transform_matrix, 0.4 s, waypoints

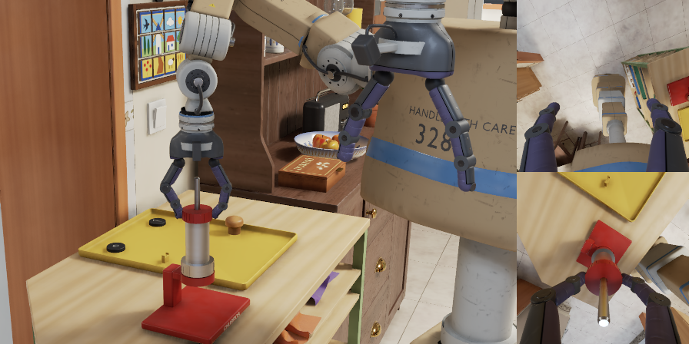R 251 -434 211, 0 0 -100, -75 66 0, 45, tips 0 -30 146, 0 31 146. L 404 68 434, 0 0 -100, 0 -100 0, 126, tips 0 75 146, 0 -74 147. Base. Camera 1030 451 633, -70 -66 -28, -69 72 2
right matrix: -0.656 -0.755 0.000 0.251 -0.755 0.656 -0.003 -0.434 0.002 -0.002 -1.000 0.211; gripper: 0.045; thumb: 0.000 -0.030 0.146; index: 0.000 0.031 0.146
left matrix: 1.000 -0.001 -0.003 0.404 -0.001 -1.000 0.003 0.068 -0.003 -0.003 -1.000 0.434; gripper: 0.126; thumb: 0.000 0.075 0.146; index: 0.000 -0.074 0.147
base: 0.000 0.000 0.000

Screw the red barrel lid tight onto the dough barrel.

right matrix: -1.000 0.017 -0.002 0.250 0.017 1.000 0.001 -0.434 0.002 0.001 -1.000 0.211; gripper: 0.030; thumb: 0.000 0.000 0.134; index: 0.000 -0.012 0.127
left matrix: 1.000 -0.001 -0.003 0.404 -0.001 -1.000 0.002 0.068 -0.003 -0.002 -1.000 0.434
